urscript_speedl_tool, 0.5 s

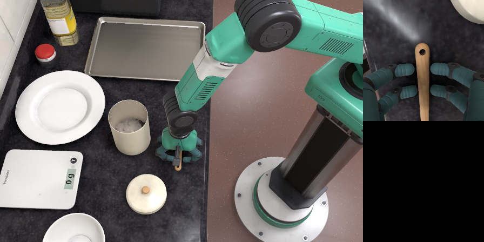R 9 1001 475, 0 100 0, -100 0 7, 21, tips 18 -20 130, 18 18 131, -18 18 131, -18 -18 130. Camera 1002, 1 86 51, 100 -2 0

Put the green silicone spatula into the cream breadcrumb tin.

speedl(in_tool([0.000, 0.000, 0.000, 0.00, 0.00, 0.00]), a=5)
rq_move(233)
set_thumb([0.000, 0.012, 0.000])
set_index([0.000, -0.003, -0.001])
set_middle([0.000, -0.003, -0.001])
set_ring([0.000, 0.000, 0.001])
